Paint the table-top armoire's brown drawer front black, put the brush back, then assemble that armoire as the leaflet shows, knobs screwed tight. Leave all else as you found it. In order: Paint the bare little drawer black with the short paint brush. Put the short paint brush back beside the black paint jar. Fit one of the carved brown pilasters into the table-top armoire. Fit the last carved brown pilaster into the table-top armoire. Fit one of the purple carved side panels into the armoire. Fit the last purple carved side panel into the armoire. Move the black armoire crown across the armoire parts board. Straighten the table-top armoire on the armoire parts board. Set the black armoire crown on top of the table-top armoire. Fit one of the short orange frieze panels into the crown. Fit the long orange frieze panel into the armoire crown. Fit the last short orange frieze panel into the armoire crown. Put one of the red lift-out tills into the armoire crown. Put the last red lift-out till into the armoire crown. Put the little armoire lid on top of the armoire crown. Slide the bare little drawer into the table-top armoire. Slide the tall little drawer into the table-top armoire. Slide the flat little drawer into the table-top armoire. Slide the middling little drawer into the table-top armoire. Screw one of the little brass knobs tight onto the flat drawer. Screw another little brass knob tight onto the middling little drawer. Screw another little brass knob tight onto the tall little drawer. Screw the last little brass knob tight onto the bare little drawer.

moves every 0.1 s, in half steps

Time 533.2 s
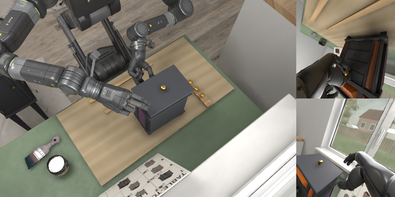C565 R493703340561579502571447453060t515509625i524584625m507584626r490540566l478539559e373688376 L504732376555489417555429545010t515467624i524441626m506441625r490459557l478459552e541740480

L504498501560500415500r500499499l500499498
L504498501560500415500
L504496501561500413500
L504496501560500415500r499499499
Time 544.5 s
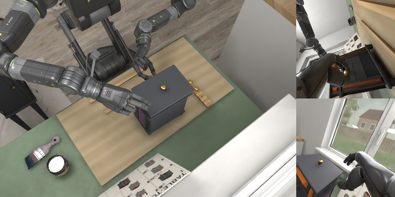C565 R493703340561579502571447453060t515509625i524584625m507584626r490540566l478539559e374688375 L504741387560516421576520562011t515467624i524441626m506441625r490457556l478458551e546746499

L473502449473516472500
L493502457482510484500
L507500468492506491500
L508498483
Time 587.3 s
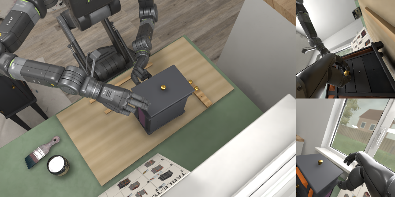C565 R493703340561579502571447454060t515509625i524584625m507584626r490540566l478539559e374688375 L504740376560502420576529558012t516469624i524442625m506441625r490459563l479461558e505769501

L502498501552500422500t500490497i499505498m500506498r500500497
L503500502559500412500t499488497l500500497e629418432
L503500502561500410500t499487496i499505498m499506497r500500497l500500498
L500500503559500412500t500485496i499506498m499507497l500499498
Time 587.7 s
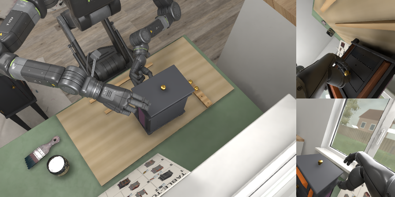C565 R493703340561579502571447454060t515509625i524584625m507584626r490540566l478539559e374688375 L504741376560497420572458556011t516468624i524442625m506442625r490459560l479461554e530754488

L500498503559500412500t500485495i498507498r500499497l500499498
L502498501561500413500l500499498
L502496501562500412500t499485495r500499498
L500496503561498413500
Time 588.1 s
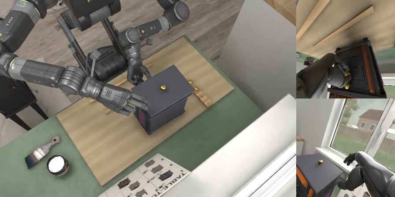C565 R493703340561579502571447454060t515509625i524584625m507584626r490540566l478539559e374688375 L504741376556493417525407525011t516468624i523442625m506442625r490459557l479460552e535737470

L500496503559498412500r500499499l500499499
L500496500559498412500
L500496500559498412500
L499496502559498412500e450454447
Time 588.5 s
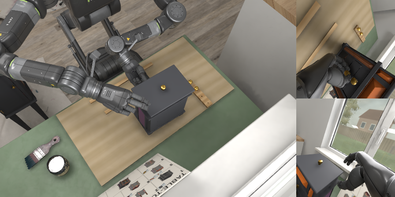C565 R493703340561579502571447454060t515509625i524584625m507584626r490540566l478539559e374688375 L504741376552493415462409484011t516468624i523442625m506442625r490458556l478459551e528724456

L500496500546500432500
L499498502523500467500e477494485
L499498502506500492500
hold
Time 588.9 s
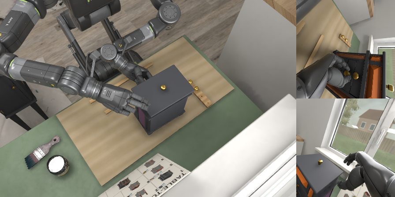C565 R493703340561579502571447453060t515509625i524584625m507584626r490540566l478539559e374688375 L504740376550495414436431467011t516468624i523442625m506442625r490458556l478459551e523720452

hold
Lt499489497i500505498m500506497
L499498502494500508500t500496499i500502499m500502499
L499500502475500536500t500501500i500499500m500499500
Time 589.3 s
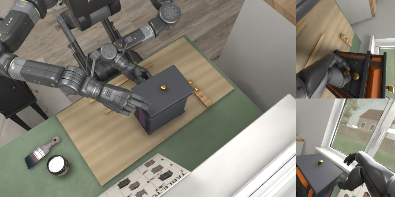C565 R493703340561579502571447454060t515509625i524584625m507584626r490540566l478539559e374688375 L504740376551495414440427469012t516468624i524442625m506441625r490458556l478459551e523721452

L499500502454500568500t500501500i499499500m500499500
L499500502442500586500t500502500i499498500m500498500
L499498502439500590500
L499496502441500588500t500501500i500499500
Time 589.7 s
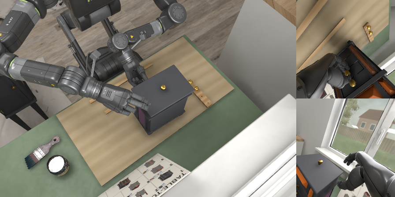C565 R493703340561579502571447454060t515509625i524584625m507584626r490540566l478539559e374688375 L504741375555494417496400505016t515470624i523439625m506439625r490458556l478459551e530730461

L499496502441500588500
L500496503439500587500
L500498503439502587500
L500498503439502587500t500499500e489578590
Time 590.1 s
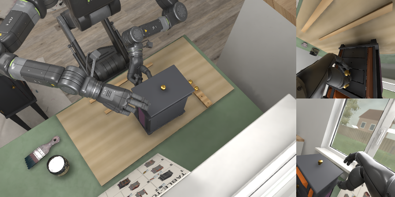C565 R493703340561579502571447454060t515509625i524584625m507584626r490540566l478539559e374688375 L504740375559496419554428543017t515471624i523439625m506438625r490458556l478459551e534745477

L500496503439500587500
L498498503438500588500
L496496502439502587500
L496498502439502587500
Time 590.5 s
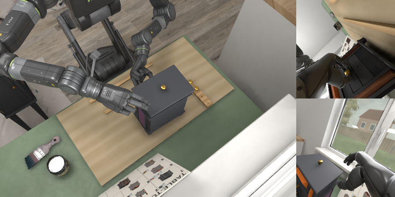C565 R493703340561579502571447454060t515509625i524584625m507584626r490540566l478539559e374688375 L504740375560501420580497560016t515470624i523439625m506438625r490458556l478459551e523761494

L500500503444500580500
L499502504463498552500t501499500
hold
L500500503496500502500
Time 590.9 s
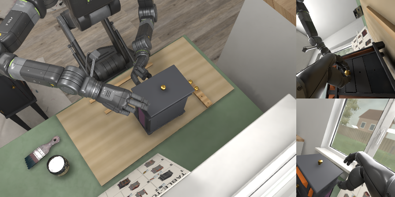C565 R493703340561579502571447453060t515509625i524584625m507584626r490540566l478539559e374688375 L504740376560503420574535557016t516470624i523439625m506438625r490458556l478459551e502770501

L502500501
hold
Lt499496500m500505500r500502510l501502508
hold
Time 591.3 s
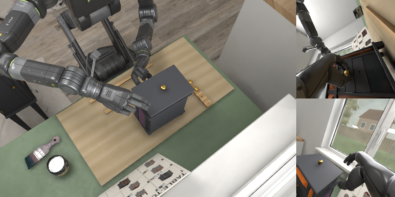C565 R493703340561579502571447454060t515509625i524584625m507584626r490540566l478539559e374688375 L504740376560503420574535557014t516469624i523439625m506440626r490459561l479460555e502770502

Lt499501500m500505500
Lt500496499i500502500m500502499r500500502
Lt501489497i500505499m500504497r500500498l500500499
Lt501483495i499507498m500506496r500500497l500500497
L499496502513500480500t501485496r500500497l501500497e536490492
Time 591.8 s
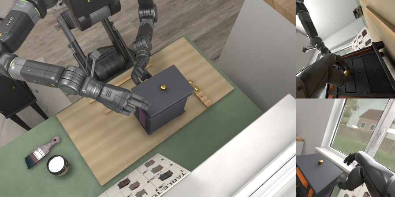C565 R493703340561579502571447454060t515509625i524584625m507584626r490540566l478539559e374688375 L504740376560503420575534557012t516467624i524440625m506441625r490460564l479461558e502770501

L499496502536500447500t501488496r500500497
L499498502552500422500t501487496r500500497l501499498
L502500501559500412500t500485495i499506498m500506498l500500498
L502500501561500410500t500483495i499507498r500500497l500500498e596412420
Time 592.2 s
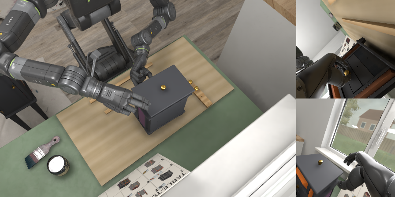C565 R493703341561579502571447454060t515509625i524584625m507584626r490540566l478539559e374688375 L504740375561498421577477559011t517467624i523440625m506442625r491460561l479460555e526758492

L502500501562500412500t500483494m500507497l500500498
L502500501562500412500r500500497l500499498
L502500501561500413500i499508497l500499498
L503498502561500413500
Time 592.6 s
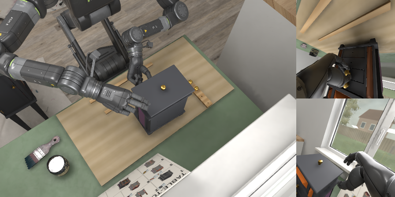C565 R493703340561579502571447453060t515509625i524584625m507584626r490540566l478539559e373688375 L504741375558493419540415535011t517467624i523441625m506442625r491460558l479460552e535741475

L503498502561500413500t499483494r499499499l500499499
L503498502561500410500
L502498501559498412500
L502496501561498410500i499507498r500499499l500499499
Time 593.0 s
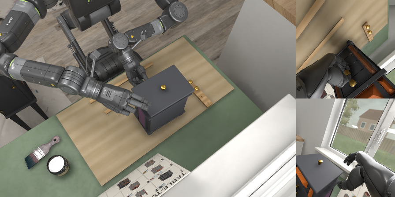C565 R493703340561579502571447453060t515509625i524584625m507584626r490540566l478539559e374688375 L504741375553493415477403494011t517467624i524441625m506442625r490459557l479459551e530727459

L503496500559498412500e451452445
L503496500548498431500e458476466
L502496501524498465500r500498499
L502496501507500490500
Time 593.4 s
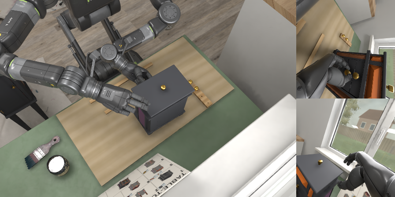C565 R493703340561579502571447454060t515509625i524584625m507584626r490540566l478539559e374688375 L504740375551495414437430467010t520466624i524440625m506443624r490458556l478458551e523721452

Lt495485495i498509497
L502498501
Lt495488497i499507498m500504499
Lt498496499i500502499m500501499
L502498501494500508500t500501500i500499500m500499500
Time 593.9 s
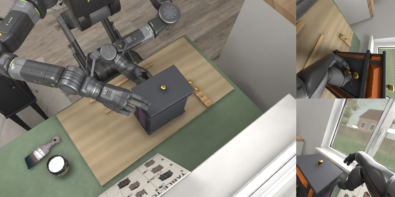C565 R493703340561579502571447454060t515509625i524584625m507584626r490540566l478539559e374688375 L504740375550495414437430467011t520467624i525439625m506442625r490457556l478458551e523720452

L502498501474500538500i500498500m500499500
L500498503453500572500t500502500i500498500m500498500
L499498502439500590500i500498500m500498500
L498498503436500594500
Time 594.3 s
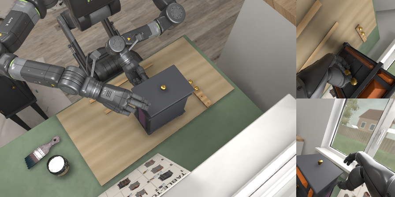C565 R493703340561579502571447454060t515509625i524584625m507584626r490540566l478539559e374688375 L504741375554494416480402495015t519469624i524437625m506440625r490457556l478458551e528728458

L498498503436500594500m500499500
L498498503436500594500t501501499
L498498503436500594500
L499496504441500588500
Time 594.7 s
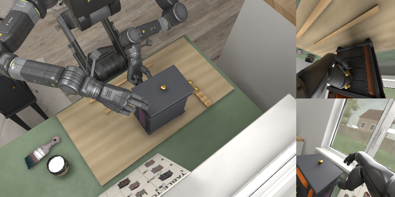C565 R493703340561579502571447454060t515509625i524584625m507584626r490540566l478539559e374688375 L504741375559495419544418537018t520470624i524436626m506439625r490457556l478458551e533742474

L499496504460502555500
L499498504483502522500t500499500
L499498502t498499501m500498500r500501502l500501501
Lt497500501r500502506l501502505
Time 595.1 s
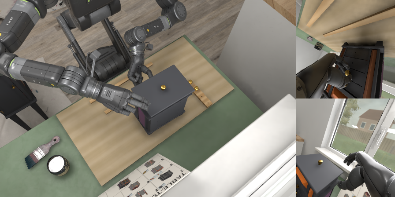C565 R493703340561579502571447453060t515509625i524584625m507584626r490540566l478539559e374688376 L504741376559496419558432545018t519470624i524436626m506438625r490458557l478459551e533748481

Lt497500501r500502506
Lt496502500i499506500m500504501r500502508l501502508
Lm500504501l500501505
Lt498502500i499506500m500504500
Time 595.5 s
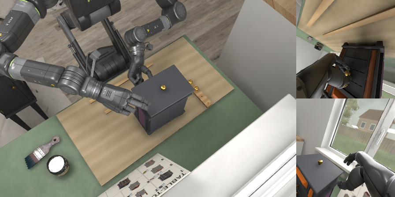C565 R493703340561579502571447453060t515509625i524584625m507584626r490540566l478539559e374688376 L504741376559496419558432545016t515472624i524441626m506441626r490460565l479461559e533748481

Li500501500m500506500
hold
Lm500505500
Lt501493499i499505499m500502498
Lt501489497i499507498m500504497r500500497l501500497
L503498502509500484500t501491498i499506498m500503497
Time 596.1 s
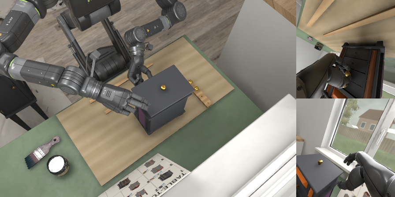C565 R493703340561579502571447453060t515509625i524584625m507584626r490540566l478539559e374688376 L504741375559496419558432545012t515470624i524442626m506444625r490460565l479461559e533748481

L503498502528500456500t501491498i499506498m500504498r500500497
L502498501541500436500t501490498i499507498m500505498r500500497l501500497e497452438
L503498500546500430500t499489497r500500497
L504498501549498429500i498509497
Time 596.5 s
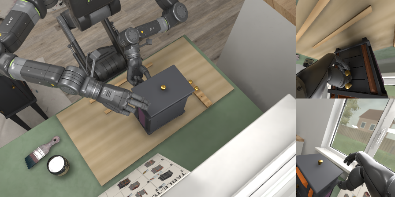C565 R493703340561579502571447453060t515509625i524584625m507584626r490540566l478539559e374688375 L504741375556493417525406524011t518469624i524442626m506446624r490460561l480461555e533739470

L504496501549498429500t497488497m500502499r500500497l500500498
L506496502538498443500t497487496i498511496
L505496504519498472500t497489497i498511496m500499500l500499498
Lt498488496i498512495m500499500r499499498
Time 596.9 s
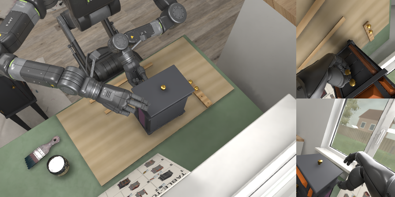C565 R493703340561579502571447453060t515509625i524584625m507584626r490540566l478539559e374688375 L504741375554493416486401500008t517468624i524441626m506448623r491460558l479461553e530730461

Lt498487496i497513495l500499499
Lt498486495l500499499
Lt498485495i497515495m500501501r500498499
Lt498489497i498512497r500499499
Lt499497499i500504499m500501500r500500501
L504498505499500502500t500501500i500500499m500499499r500501501
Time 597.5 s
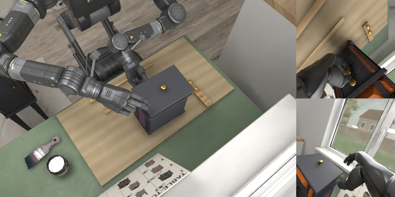C565 R493703340561579502571447454060t515509625i524584625m507584626r490540566l478539559e374688375 L504741375554493416486401499009t516468624i524440627m506449623r490459557l479459551e530730461

Lt500501500i500498499m500498499
Lt500502500i500498500m500497500
Lt500503500i500498500m500496501
L503498502t500507500i500493500m500490501r500500501l500501501
Lt499509500i500491499m501484502r500500502
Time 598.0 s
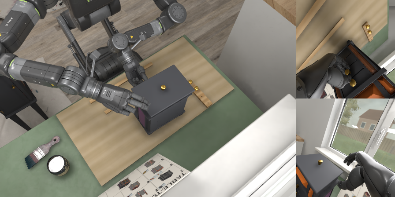C565 R493703340561579502571447454060t515509625i524584625m507584626r490540566l478539559e374688375 L504740375554493416486401499015t516470624i524437626m505444623r490460558l479459552e530730461

L503498502t499510501i499491499m501483502r500499505l500501505
Lt500511501i500497500m501491502r500500504
Lt500511501i500501500m500499501
Lt501511501r500500502l500500502
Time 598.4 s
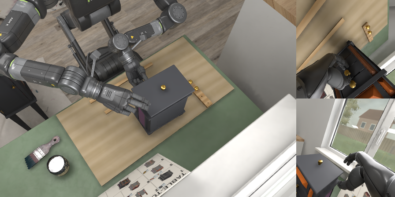C565 R493703340561579502571447454060t515509625i524584625m507584626r490540566l478539559e374688375 L504741375554493416486401499028t514473623i524430626m506429625r490459562l478461556e530730461

L499494504t501512502i500502500r500500502l500500502
L489492517t501513502
L479488531t501514502r500500502l501500502
L479484534t502514502r500500502
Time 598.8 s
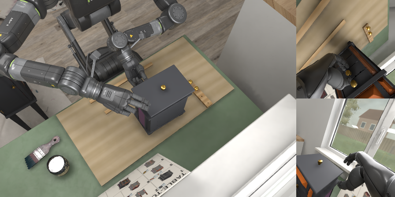C565 R493703340561579502571447453060t515509625i524584625m507584626r490540566l478539559e373688375 L502740378554493416486401499029t514476624i524431626m506431625r490459564l478461558e530731461

L484484528
L493494515t500497500
Lt500489499
L500500503
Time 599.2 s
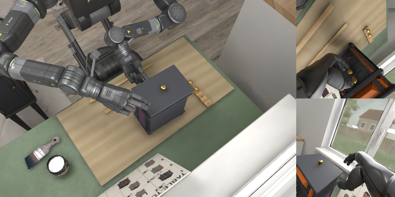C565 R493703340561579502571447453060t515509625i524584625m507584626r490540566l478539559e374688375 L500738381554493416486401499036t515482625i524432626m506431625r490459566l479461559e530731461

Lt500493499
hold
hold
hold
B492494500
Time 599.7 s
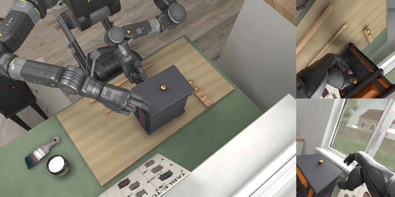C565 R493703340561579502571447454060t515509625i524584625m507584626r490540566l478539559e374688375 L500738381554493416486401499029t515475624i524432626m506431625r490459566l479461559e530731461

B480485500
B469477500
B464473500
B465474500
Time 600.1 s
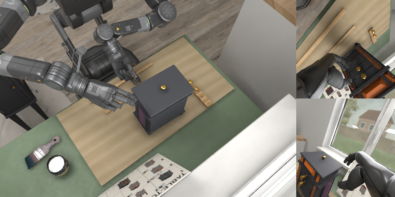C565 R479702345561579502571447454060t515509625i524584625m507584626r490540566l478539559e359688380 L486738386554493416486401499029t515475624i524432626m506431625r490459566l479461559e515731465

B473480500
B486490500
hold
hold
